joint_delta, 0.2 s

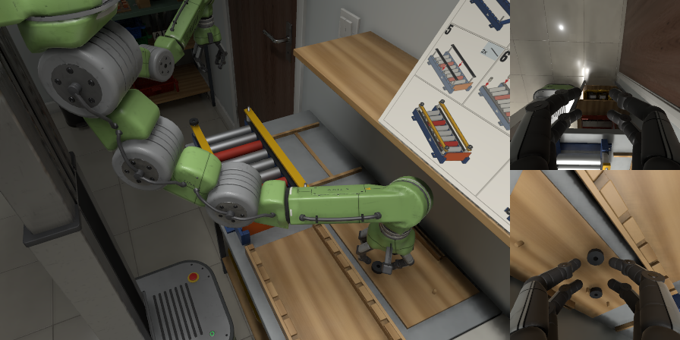R joints 30 16 28 54 153 117 -27, 551 -400 52, 14 17 -97, -77 64 0, 40, tips 18 -28 146, 18 28 147, -18 27 147, -18 -28 147. L joints 40 7 41 69 71 -161 -149, 434 492 151, 0 0 -100, 100 0 0, 39, tips 18 28 146, 18 -28 147, -18 -28 147, -18 27 147. Torso joints 781. Base. Camera 118 -758 799, 25 69 -68, 92 -39 -5

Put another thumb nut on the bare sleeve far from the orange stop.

R497503490497508484509499t500500500i500499500m500500500r500500500 L500500500500500500500501t500501500i500500500m500500500r500500500 B500500500
